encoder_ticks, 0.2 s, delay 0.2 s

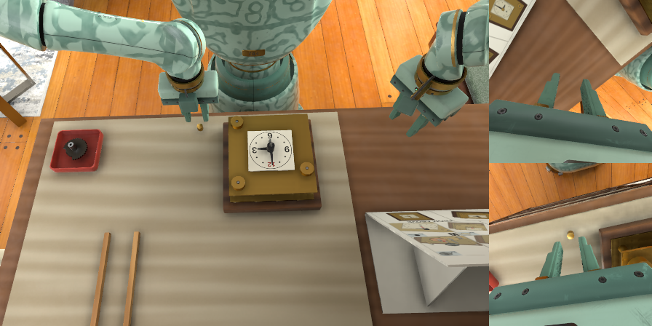R joints 122 36 -114 133 -114 84 -111, 385 -132 65, -1 0 -100, -1 100 0, 28. L joints 128 63 -110 122 -113 102 -35, 458 282 132, 1 -1 -100, -86 -51 0, 36. Torso joints 189. Base. Camera 818 -17 706, -44 -2 -90, 2 100 -3
3433,2460,751,3564,749,3005,790,28,3507,2764,800,3433,762,3210,1654,36,189,0,0,2048

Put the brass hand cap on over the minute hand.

3421,2459,740,3564,727,2993,796,31,3507,2763,800,3432,762,3210,1654,36,189,0,0,2048
